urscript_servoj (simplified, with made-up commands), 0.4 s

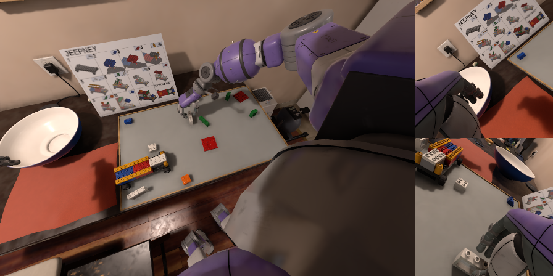R joints 93 57 -107 81 124 -31 -64, 494 -259 57, 0 0 -100, 49 87 -1, 28, tips 15 26 125, 23 68 125, 6 68 125, -10 40 66. L joints 97 73 -84 101 86 -46 -2, 515 309 222, 0 0 -100, -87 50 0, 96, tips 15 12 123, 21 -106 124, 4 -106 125, -13 -107 122. Torso joints 466. Base. Head -41 61. Camera 119 -43 586, 37 -32 -87, -66 -75 0
right: servoj([1.6232, 1.0013, -1.8615, 1.4202, 2.1566, -0.5411, -1.1088])
right: rq_move(181)
right: set_thumb([0.015, 0.026, 0.125])
right: set_index([0.023, 0.068, 0.125])
right: set_middle([0.006, 0.068, 0.125])
right: set_ring([-0.010, 0.040, 0.066])
left: servoj([1.6869, 1.2793, -1.4619, 1.7700, 1.4926, -0.8015, -0.0423])
left: rq_move(0)
left: set_thumb([0.015, 0.012, 0.123])
left: set_index([0.021, -0.106, 0.124])
left: set_middle([0.004, -0.106, 0.125])
left: set_ring([-0.013, -0.107, 0.122])
set_torso([0.466])
set_base([0.000, 0.000, 0.0000])
set_head([-0.7163, 1.0646])

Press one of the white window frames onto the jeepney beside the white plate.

right: servoj([1.6092, 0.9945, -1.8551, 1.4093, 2.1603, -0.5360, -1.1194])
right: rq_move(187)
right: set_thumb([0.015, 0.029, 0.125])
right: set_index([0.023, 0.066, 0.125])
right: set_middle([0.006, 0.066, 0.125])
right: set_ring([-0.010, 0.040, 0.067])
